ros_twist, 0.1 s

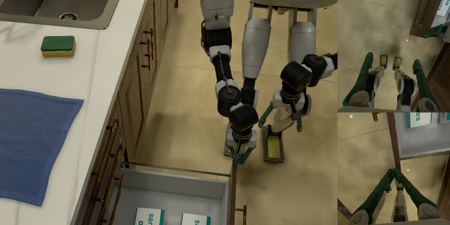R 455 -125 294, -3 8 -100, 0 -100 -8, 0. L 355 5 401, 0 1 -100, 0 -100 -1, 124. Camera 1305 -263 1518, -64 -10 -76, -15 99 0

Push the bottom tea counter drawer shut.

right_twist: {linear: {x: 0.141, y: 0.109, z: -0.081}, angular: {x: 0.09, y: -0.01, z: -0.01}}
right_gripper: {position: 0.000}
left_twist: {linear: {x: 0.000, y: 0.000, z: 0.000}, angular: {x: 0.00, y: 0.00, z: 0.00}}
left_gripper: {position: 0.124}
